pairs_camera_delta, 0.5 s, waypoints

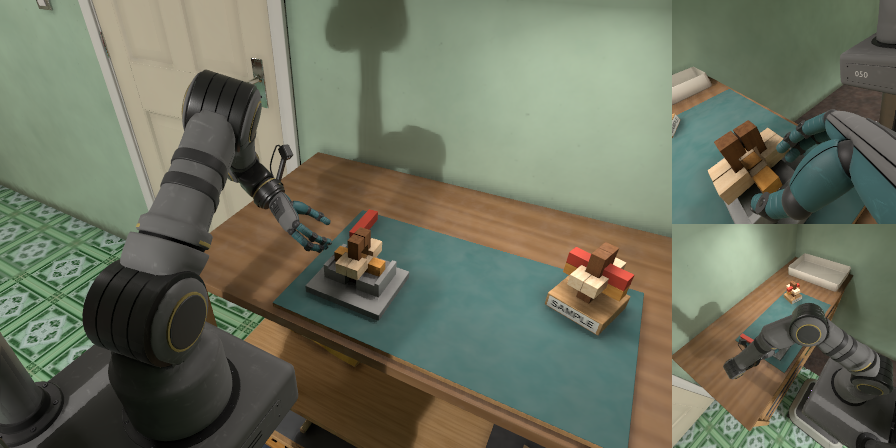R -21 14 888, 86 37 35, 0 68 -73, 46, tips 13 10 104, 18 69 105, 3 69 106. Base. Camera 1462, -4 -81 -58

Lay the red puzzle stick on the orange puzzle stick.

position x=+23 y=-27 z=+68 rotation rx=-4.7 ry=-30.2 rz=-21.1 grip=+1 thumb thumb_x=+0 thumb_y=+0 thumb_z=+0 index index_x=+0 index_y=+0 index_z=+0 middle middle_x=+0 middle_y=+0 middle_z=+0
